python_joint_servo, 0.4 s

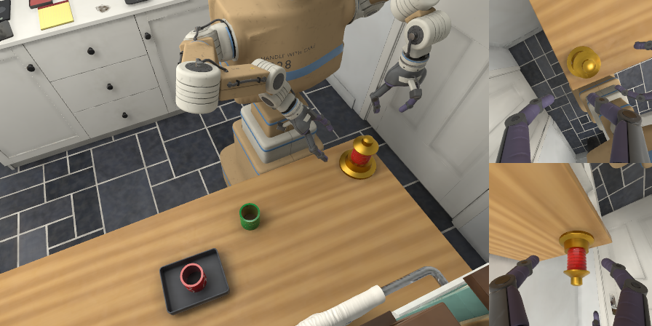R joints 118 23 -110 139 -46 -34 59, 364 -34 106, 46 54 -71, -76 65 0, 100, tips 0 -58 146, 0 58 146. L joints 149 3 -128 91 -55 53 -117, 403 123 214, 0 0 -100, -40 -92 0, 52, tips 0 35 146, 0 -34 146. Torso joints 349. Base. Camera 811 -465 860, -53 19 -82, 41 91 -5
right.servo_j([2.057, 0.400, -1.913, 2.429, -0.800, -0.587, 1.027])
right.gripper.move(0.100)
right.move_thumb(0.000, -0.058, 0.146)
right.move_index(0.000, 0.058, 0.146)
left.servo_j([2.598, 0.055, -2.239, 1.585, -0.957, 0.930, -2.050])
left.gripper.move(0.052)
left.move_thumb(0.000, 0.035, 0.146)
left.move_index(0.000, -0.034, 0.146)
torso.move(0.349)
base.move(0.000, 0.000, 0.000)

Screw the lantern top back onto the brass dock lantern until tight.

finish()
